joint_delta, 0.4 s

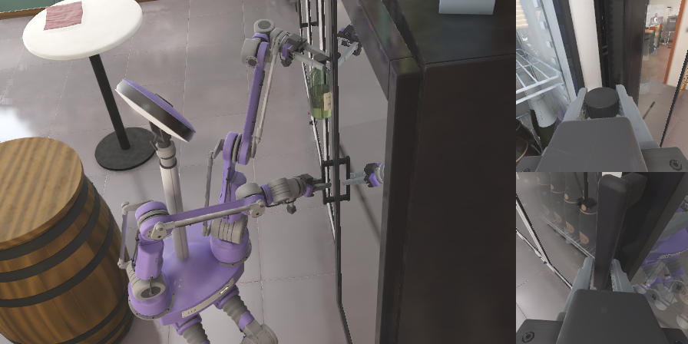R joints -74 11 98 22 34 -41, 102 489 948, -8 86 -51, 100 9 0, 24. L joints 127 18 38 94 112 -85, 49 557 1395, 96 24 -14, 25 -97 0, 39. Torso joints 103. Camera 1251 -474 2464, -62 38 -69, 60 79 -11

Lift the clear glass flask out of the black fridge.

R504496498500500499477 L500499493500500499491
